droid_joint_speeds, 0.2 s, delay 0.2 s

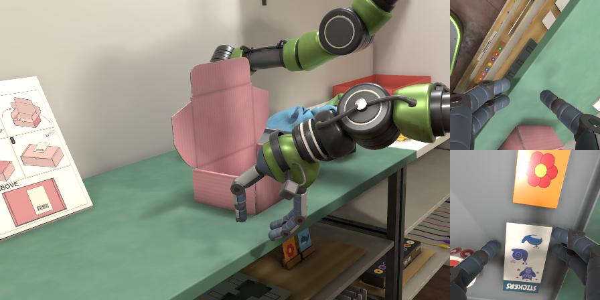R joints 4 39 45 -40 -79 -93, 689 -331 841, 0 0 -100, -10 99 0, 67, tips 0 -43 146, 12 42 147, -12 42 147. L joints 1 -46 130 -32 -21 -133, 335 241 878, 47 -3 -88, 83 37 42, 38, tips 0 28 146, 12 -27 147, -12 -27 146. Torso joints 664. Base. Camera -4 892 1189, 50 -83 -26, -86 -50 -6

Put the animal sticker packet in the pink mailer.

[0.01, 0.00, 0.00, 0.02, 0.01, -0.02, 0.53, 0.000, 0.023, 0.000, 0.000, -0.024, -0.002, 0.000, -0.026, 0.000, 0.00, 0.00, 0.00, 0.00, -0.01, 0.00, 0.70, 0.000, 0.000, 0.000, 0.000, 0.000, 0.000, 0.000, 0.000, 0.000, -0.001, 0.000, 0.000, 0.00]
